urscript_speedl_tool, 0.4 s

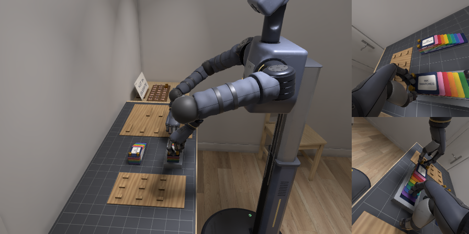R 5 749 1189, -1 100 -2, -8 -2 -100, 68, tips 15 5 124, 23 88 125, 7 89 125, -10 41 66, -22 39 59. L 9 710 998, 0 100 1, 90 0 43, 21, tips 15 -30 124, 24 -63 125, 6 -69 126, -10 -43 56, -22 -42 51. Base. Camera 802, 0 47 88, 100 0 0

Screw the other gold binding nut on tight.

speedl(in_tool([0.000, 0.000, 0.000, 0.00, 0.00, 0.00]), a=5) # right
rq_move(71) # right
set_thumb([0.000, 0.000, 0.000]) # right
set_index([0.000, 0.000, 0.000]) # right
set_middle([0.000, 0.000, 0.000]) # right
set_ring([0.000, 0.000, 0.000]) # right
set_little([0.000, 0.000, 0.000]) # right
speedl(in_tool([0.000, -0.003, -0.014, -0.01, 0.00, -1.87]), a=5) # left
rq_move(202) # left
set_thumb([0.000, 0.003, 0.000]) # left
set_index([0.000, 0.000, 0.000]) # left
set_middle([0.000, 0.006, 0.000]) # left
set_ring([0.000, 0.005, 0.017]) # left
set_little([0.000, 0.003, 0.012]) # left
set_base([0.000, 0.000, 0.000])
